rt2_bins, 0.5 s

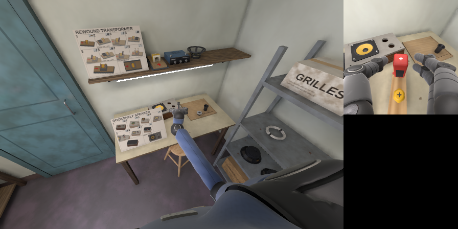R 871 -367 1015, 77 -34 -54, -40 -92 1, 66, tips 0 -45 177, 15 44 178, -15 44 178. Base. Head -20 44. Camera 132 -33 1754, 67 -24 -70, -34 -94 0

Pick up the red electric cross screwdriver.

0 135 124 97 129 128 130 162 128 131 128 128 124 128 128 124 128 128 128 128 128 128
